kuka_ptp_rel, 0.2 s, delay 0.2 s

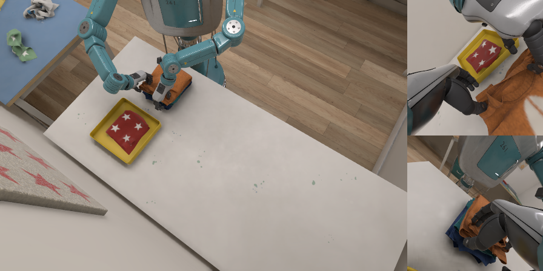R joints 70 31 -65 68 104 -102 -104, 464 -184 98, -5 4 -100, -77 64 6, 41, tips 15 19 124, 21 75 126, 4 75 126. L joints 83 4 -90 72 58 -59 37, 545 -78 98, -8 6 -100, -80 60 10, 43, tips 15 -18 125, 21 -75 126, 4 -76 125. Torso joints 308. Base. Camera 1121 169 1196, -34 -5 -94, -2 100 -5

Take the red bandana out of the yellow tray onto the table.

R: PTP_REL {A1 -0.21, A2 1.15, A3 0.73, A4 1.73, A5 0.19, A6 1.13, A7 2.27}
R: GRIP(42.4)
L: PTP_REL {A1 0.20, A2 0.42, A3 0.16, A4 0.61, A5 -0.16, A6 0.54, A7 -0.73}
L: GRIP(43.2)
